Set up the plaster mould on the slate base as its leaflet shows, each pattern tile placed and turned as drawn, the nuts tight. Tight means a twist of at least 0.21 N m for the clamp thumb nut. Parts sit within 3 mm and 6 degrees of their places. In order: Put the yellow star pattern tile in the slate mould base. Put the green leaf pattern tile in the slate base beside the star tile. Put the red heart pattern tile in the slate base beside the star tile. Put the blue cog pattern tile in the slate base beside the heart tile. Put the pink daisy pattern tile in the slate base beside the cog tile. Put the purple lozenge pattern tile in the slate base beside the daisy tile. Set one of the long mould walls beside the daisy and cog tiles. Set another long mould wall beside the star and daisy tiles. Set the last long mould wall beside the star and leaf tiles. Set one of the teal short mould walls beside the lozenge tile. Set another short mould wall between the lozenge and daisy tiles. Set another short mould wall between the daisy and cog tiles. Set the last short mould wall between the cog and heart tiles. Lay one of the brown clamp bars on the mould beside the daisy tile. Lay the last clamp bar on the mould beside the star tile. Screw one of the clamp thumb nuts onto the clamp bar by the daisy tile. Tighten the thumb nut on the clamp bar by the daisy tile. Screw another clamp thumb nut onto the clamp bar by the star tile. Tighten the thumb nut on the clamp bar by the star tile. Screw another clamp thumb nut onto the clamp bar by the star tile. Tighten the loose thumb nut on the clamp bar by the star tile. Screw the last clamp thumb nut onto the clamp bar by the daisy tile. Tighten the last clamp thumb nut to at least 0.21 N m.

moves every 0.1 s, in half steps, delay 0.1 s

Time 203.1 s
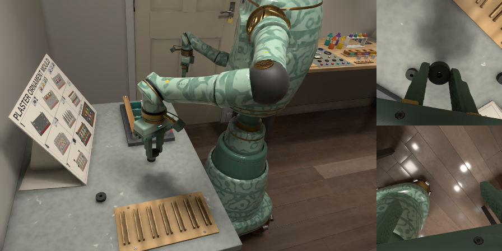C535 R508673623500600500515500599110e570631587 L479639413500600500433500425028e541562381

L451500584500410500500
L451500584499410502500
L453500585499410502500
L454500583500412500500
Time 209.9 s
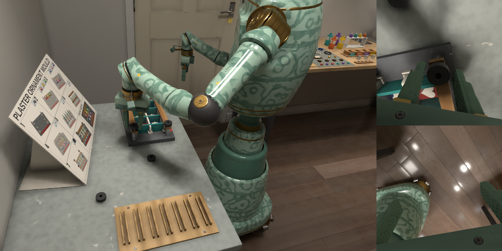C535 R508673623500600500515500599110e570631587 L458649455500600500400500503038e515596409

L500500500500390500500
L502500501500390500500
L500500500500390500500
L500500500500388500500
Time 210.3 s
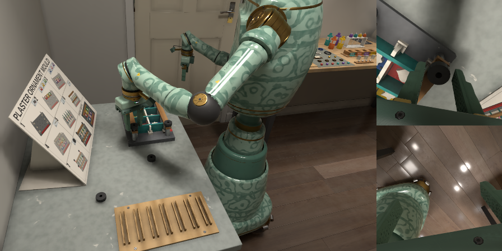C535 R508673623500600500515500599110e570631587 L459649456500600500431500428038e514595409

L501498498500388500500e498498499
L501498498500388500500
L500500500500388500500
L500498500500390500500
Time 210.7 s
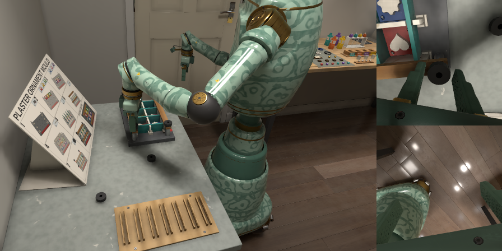C535 R508673623500600500515500599110e570631587 L459649455500600500508500400038e514594408

L502498501500390500500
L502498501500388500500
L500500500500398500461e500500500
L501500498500434500500
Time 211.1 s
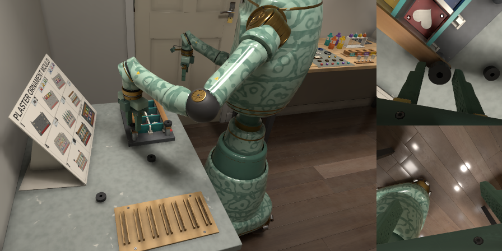C535 R508673623500600500515500599110e570631587 L458648456500600500579500439038e513592407

hold
hold
hold
hold
L500498500500550500500
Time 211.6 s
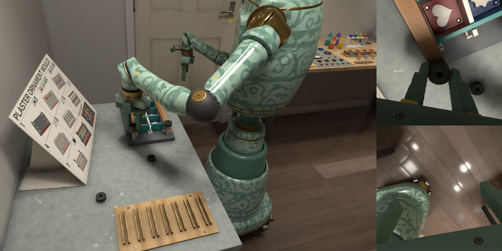C535 R508673623500600500515500599110e570631587 L459649455500600500593500464029e513592407

L500500500500598500500
L500498500502616501500
L500498500501618498500
L500498500501618498500e504510505
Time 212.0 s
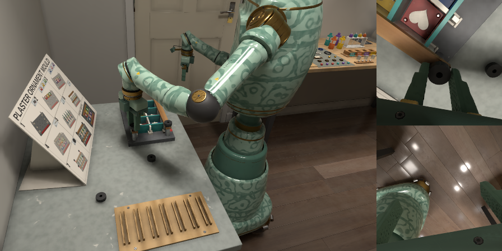C535 R508673623500600500515500599110e570631587 L459649455500600500559500419029e513593408

L500498500502618501500
L500498500502618501500
L500498500502618501500
L501498498501618498500
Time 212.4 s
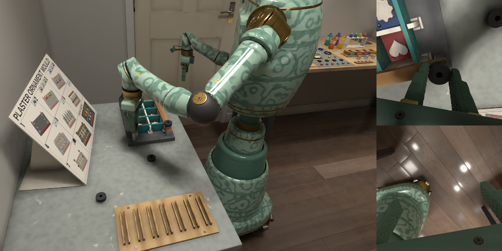C535 R508673623500600500515500599110e570631587 L458649456500600500474500404029e514594409

L501498498501616498500
L501498498501616498500e505510504
L501498498501618498500
L500498497500618500500
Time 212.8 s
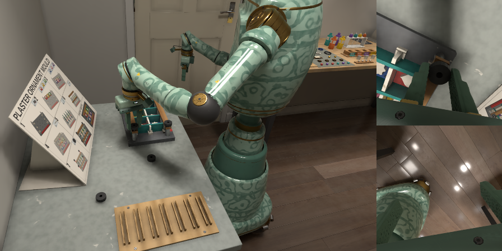C535 R508673623500600500515500599110e570631587 L459649456500600500409500459029e514596409

L500500497500618500500
L500500497501618498500
L500500497501616498500e504508505
L498500499500616500500
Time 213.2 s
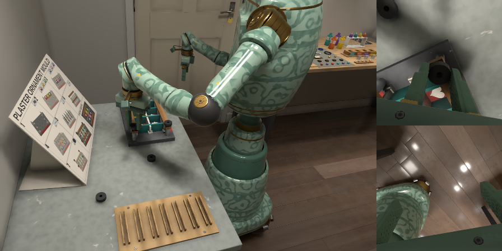C535 R508673623500600500515500599110e570631587 L459649456500600500411500546029e515597410

L498500499500620500500
L498500499502618501500
L498500499502618501500e505510504
L498498499502618501500
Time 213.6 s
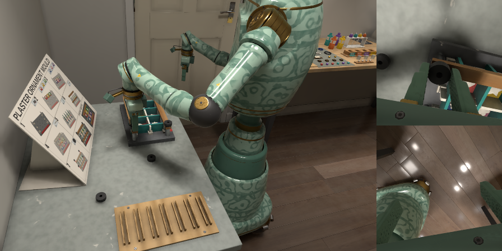C535 R508673623500600500515500599110e570631587 L459649456500600500479500598029e515598411

L498498499502616501500
L497498500502616501500
L497498500502612501500e505508506
L497498500503582500500
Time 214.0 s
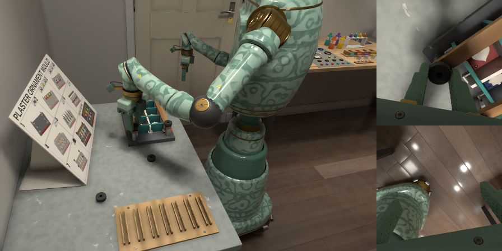C535 R508673623500600500515500599110e570631587 L459649455500600499563501578029e516600411

L497498500503548500510
L499498502500522500500
L500500500
hold
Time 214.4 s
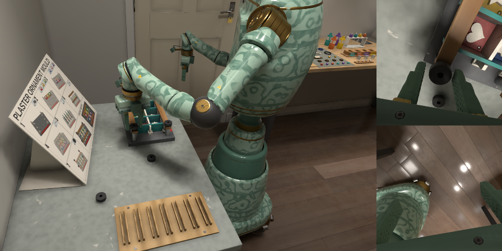C535 R508673623500600500515500599110e570631587 L458649455500600499589501545039e516600412

L502500501503490500500
L502500501500452500500
L500500500500412500500
L500498500500392500500
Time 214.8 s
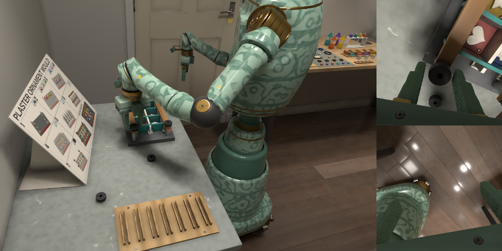C535 R508673623500600500515500599110e570631587 L458649456500600500582500557039e516600412

L501498498500390500500e500498497
L501498498500388500500
L502500501500390500500
L500498500498390499500
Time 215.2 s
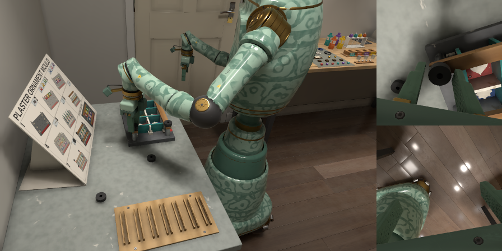C535 R508673623500600500515500599110e570631587 L459649455500600500513500599039e516599411

L502500501498390499500
L500500500499390502500e498500499
L500498500500388500500
L503498500500390500500
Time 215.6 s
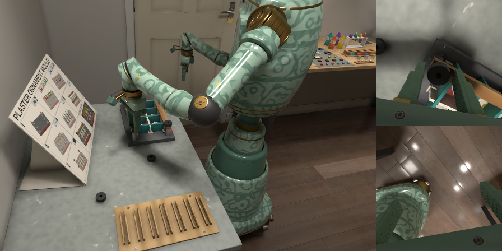C535 R508673623500600500515500599110e570631587 L458649455500600500435500576039e515598410

L501498498498388499500
L500500500498388499500e499496502
L500500500500390500500
L502500501500390500500
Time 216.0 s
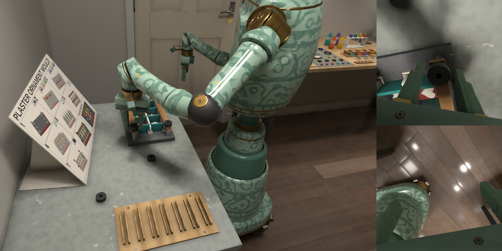C535 R508673623500600500515500599110e570631587 L458649455500600500400500502039e514596410

L500500500500388500500
L500498500500388500500
L502498501500390500500e500498497
L500498500500390500500
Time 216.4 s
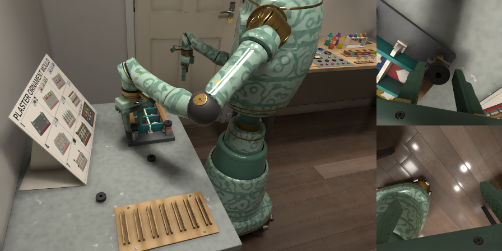C535 R508673623500600500515500599110e570631587 L458649456500600500432500427039e514595409

L501500498500390500500
L501500498498388499500
L500498500498390499500
L500498500500388500500e498498499
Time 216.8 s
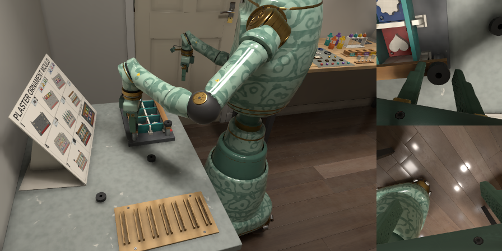C535 R508673623500600500515500599110e570631587 L459649455500600500508500400039e514594408

L502500501500388500500
L502500501500388500500
L500498500500396500461
L500498500500436500500
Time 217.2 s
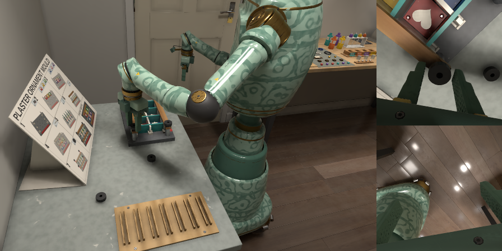C535 R508673623500600500515500599110e570631587 L459649456500600500580500439039e513593408

L500498500500478500500
hold
hold
hold
L500498500500550500500
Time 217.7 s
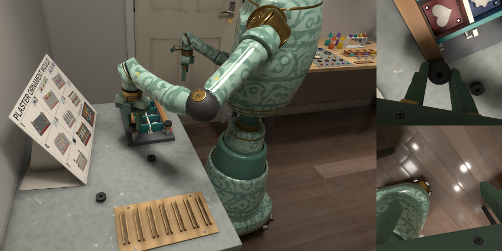C535 R508673623500600500515500599110e570631587 L459649455500600500593500464028e513592407

L500498500502598501500
L500498500502616501500e505512504
L500498500502616501500
L502498501502618501500
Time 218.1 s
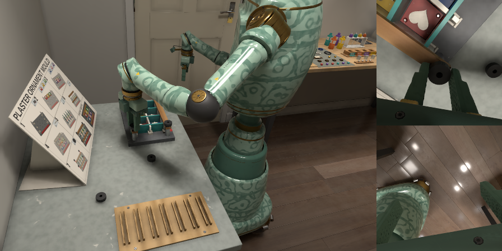C535 R508673623500600500515500599110e570631587 L458649455500600500559500419028e513593408

L502498501502618501500
L500498500500618500500
L501498498501618498500
L501498498501618498500e506510505
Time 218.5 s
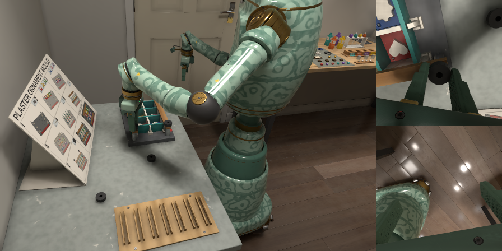C535 R508673623500600500515500599110e570631587 L458649456500600500474500403028e514594409

L501498498501620498500
L501498498501618498500
L501498498500618500500
L501498498500618500500
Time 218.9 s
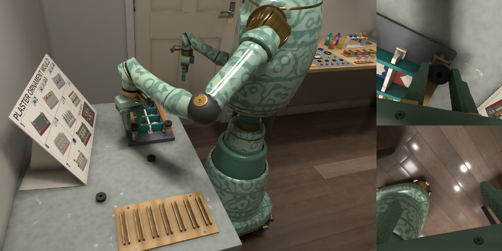C535 R508673623500600500515500599110e570631587 L459649456500600500409500459028e514596410

L500498497501620498500
L500498497501618498500e504510505
L500498497500618500500
L500498497500620500500
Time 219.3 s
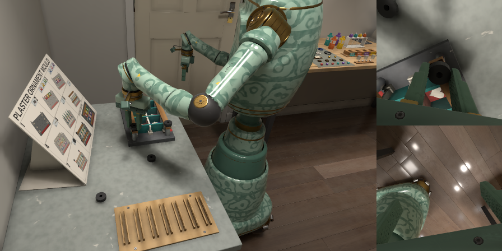C535 R508673623500600500515500599110e570631587 L459649456500600500410500545028e515597410

L498498499500616500500
L498498499502618501500
L498498499502618501500
L498498499502616501500e504510505
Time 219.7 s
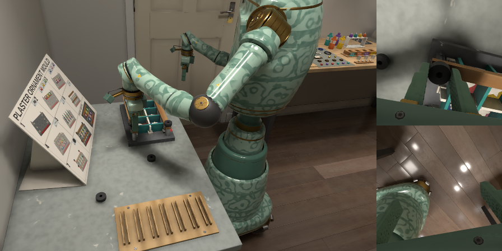C535 R508673623500600500515500599110e570631587 L459649456500600500479500598028e515598411

L498498499502616501500
L498498499502618501500
L497498500502614501500
L497498500503584500500
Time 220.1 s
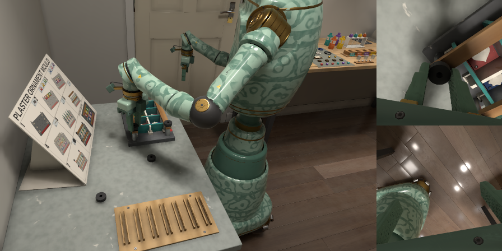C535 R508673623500600500515500599110e570631587 L459649455500600499562501578028e516600411

L499498502503548500510
L499498502500520500500
L500498500500506500500
hold
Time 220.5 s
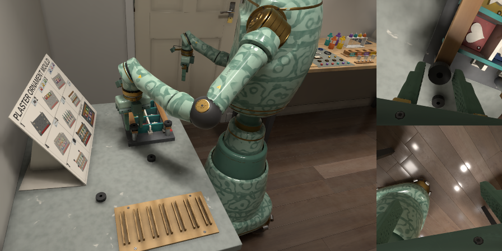C535 R508673623500600500515500599110e570631587 L458649456500600500589501545038e516600412

L500500500500492500500
L500500500500452500500e502504504
L500500500500412500500
L502500501500394500500
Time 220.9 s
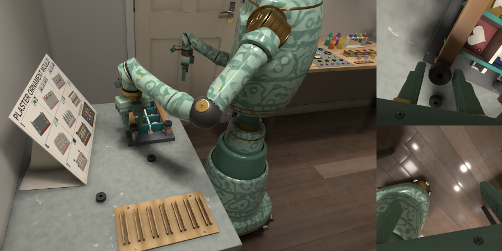C535 R508673623500600500515500599110e570631587 L458649455500600500582500558038e516600412

L502500501500390500500
L500498500500388500500
L501498498500388500500e500498497
L503500500500390500500
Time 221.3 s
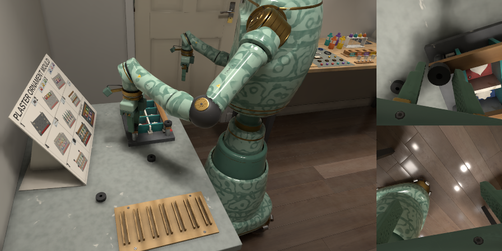C535 R508673623500600500515500599110e570631587 L458649456500600500513500599038e515599411

L502500501500390500500
L500498500498388499500
L500498500498390499500
L500500500500390500500e498498499
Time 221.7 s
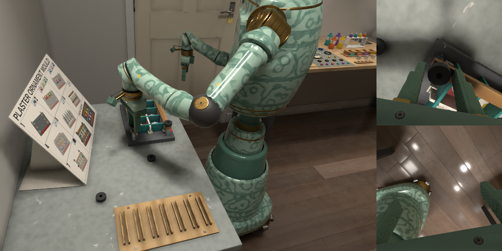C535 R508673623500600500515500599110e570631587 L459649456500600500435500576038e515598410

L501500498500388500500
L501498498500388500500
L500498500498390499500
L502500501498390499500e499498502
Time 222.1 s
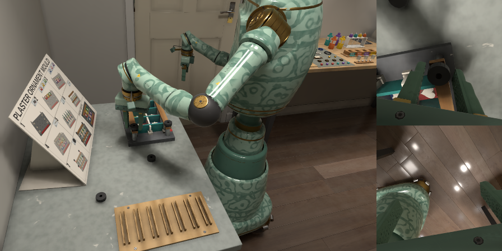C535 R508673623500600500515500599110e570631587 L458649455500600500400500502038e515597409

L500498500500390500500
L502498501500390500500
L500498500500390500500
L500500500500390500500
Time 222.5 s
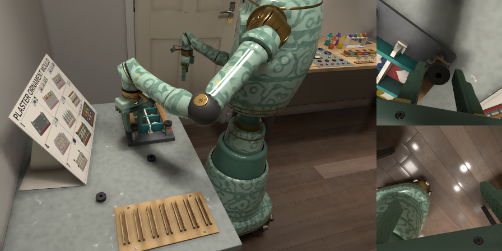C535 R508673623500600500515500599110e570631587 L459649455500600500431500427038e514595409

L500500500498388499500
L500500500498388499500e498500499
L500498500500388500500
L503498500500390500500
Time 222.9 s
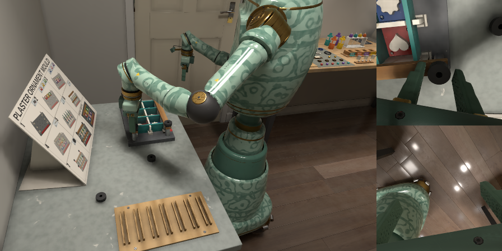C535 R508673623500600500515500599110e570631587 L458649455500600500508500400038e514594409

L500498500500390500500
L502500501500388500500
L500500500500396500461e500498500
L500498500500434500500
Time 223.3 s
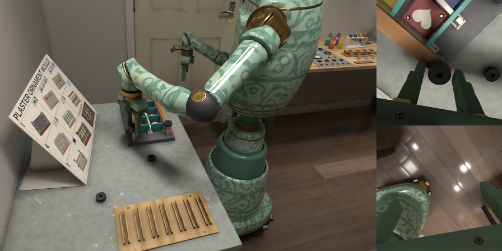C535 R508673623500600500515500599110e570631587 L458649456500600500579500439038e513593408

hold
hold
hold
hold
L502500501500550500500
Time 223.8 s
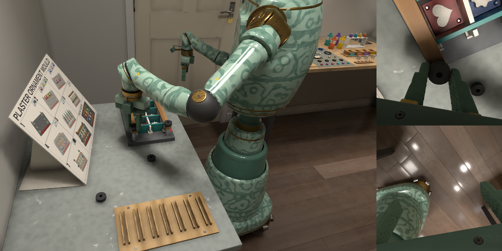C535 R508673623500600500515500599110e570631587 L458649455500600500593500464028e513593408

L502500501500598500500
L502500501500616500500
L502500501502618501500
L502500501502618501500e505510504
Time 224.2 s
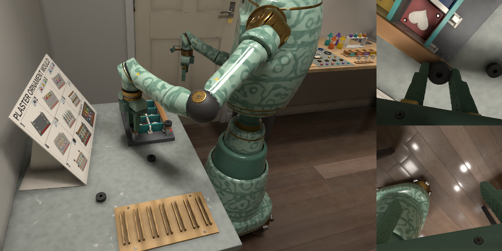C535 R508673623500600500515500599110e570631587 L458649455500600500558500419028e513593408

L502500501500616500500
L503500500500616500500
L501500498501618498500
L501500498501618498500e505510504
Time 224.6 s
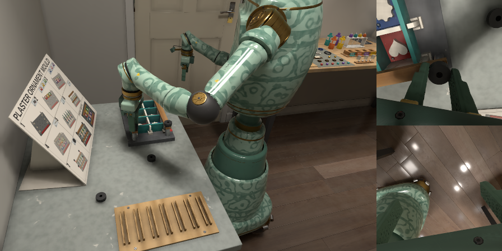C535 R508673623500600500515500599110e570631587 L458649456500600500474500403028e514595409

L501500498503618500500
L501500498503618500500
L501500498500618500500
L501500498500618500500
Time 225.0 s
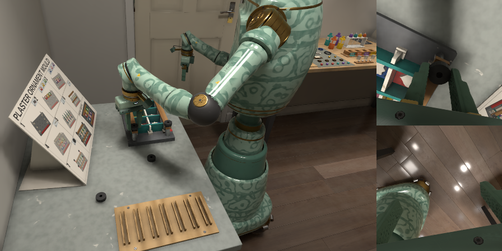C535 R508673623500600500515500599110e570631587 L458649456500600500409500459028e515596409

L500500497500618500500e504508505
L500500497500618500500
L500500497500618500500
L500500497500616500500
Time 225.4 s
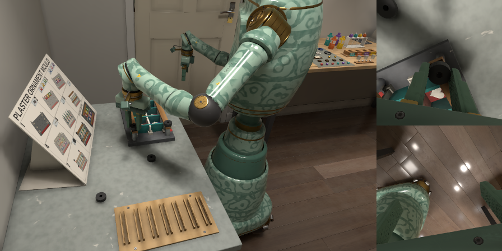C535 R508673623500600500515500599110e570631587 L459649456500600500411500546028e515597410

L500500497500616500500e504510505
L498500499500618500500
L498500499502618501500
L498500499502620501500
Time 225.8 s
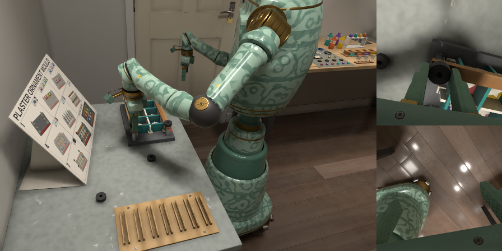C535 R508673623500600500515500599110e570631587 L459649456500600500478501598028e515599411

L498500499502618501500
L498500499502618501500e504510505
L498500499503612500500
L499500502503580500500
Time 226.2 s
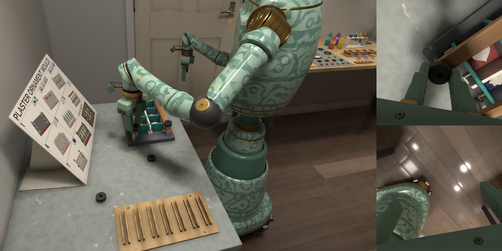C535 R508673623500600500515500599110e570631587 L459649455500600499563501577028e516600411

L499500502500548500510
L499500502500522500500
hold
hold
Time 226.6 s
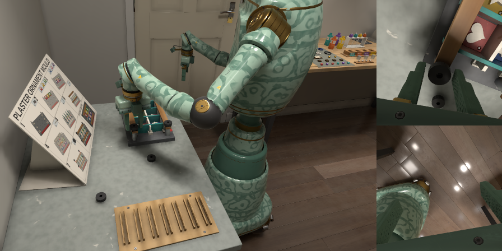C535 R508673623500600500515500599110e570631587 L458649456500600499589501545038e516601412

L501498498500492500500
L501498498500454500500
L500498500500412500500
L500498500500392500500e500498500
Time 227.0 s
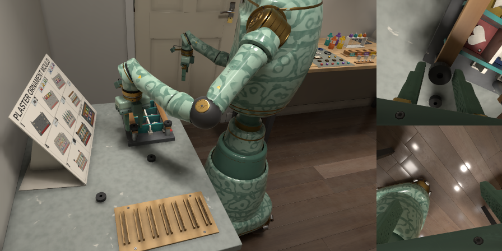C535 R508673623500600500515500599110e570631587 L458649455500600500582500558038e516600412

L500500500500388500500
L502500501500388500500
L500498500500388500500
L503498500500388500500
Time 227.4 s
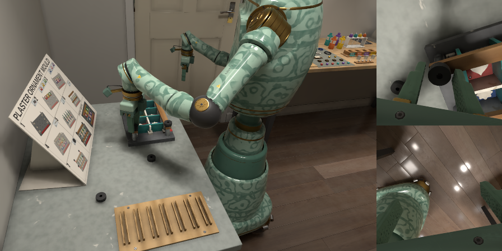C535 R508673623500600500515500599110e570631587 L458649456500600500514500599038e516599411

L503500500500388500500e498500499
L500500500500388500500
L500500500498390499500
L500498500498390499500
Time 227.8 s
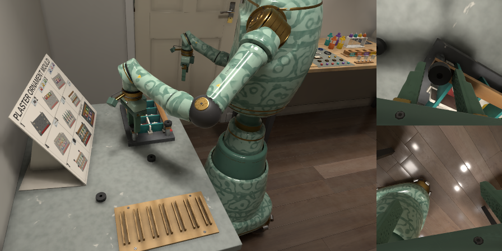C535 R508673623500600500515500599110e570631587 L459649456500600500435500576038e515598410

L500498500500388500500
L501500498500388500500e500498500
L502500501498390499500
L502500501498390499500
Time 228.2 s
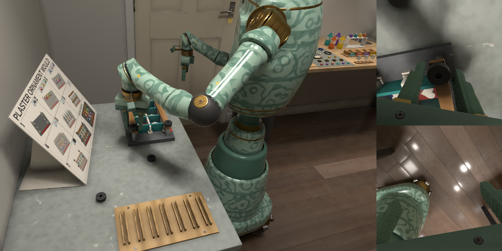C535 R508673623500600500515500599110e570631587 L458649455500600500400500503038e515597410

L500498500500390500500
L500498500500388500500
L500500500500390500500e500498500
L501500498500390500500
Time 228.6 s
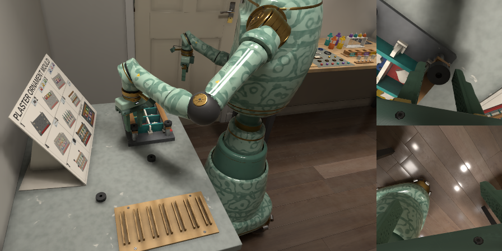C535 R508673623500600500515500599110e570631587 L459649456500600500432500427038e514595409

L503498500500388500500
L500498500498390499500
L500500500498390499500
L500498500500390500500e500500497
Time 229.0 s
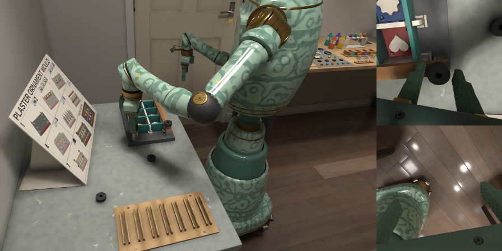C535 R508673623500600500515500599110e570631587 L459649455500600500508500400038e514594409

L500498500500388500500
L502500501500388500500
L500500500499398502461
L501500498500434500500
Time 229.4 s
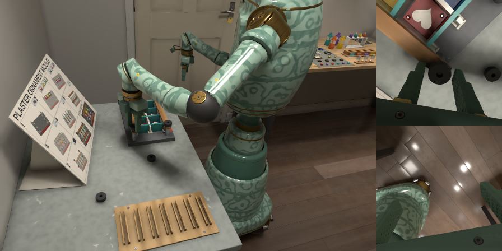C535 R508673623500600500515500599110e570631587 L458649456500600500579500439038e513593408

L500498500500476500500
hold
hold
hold
hold
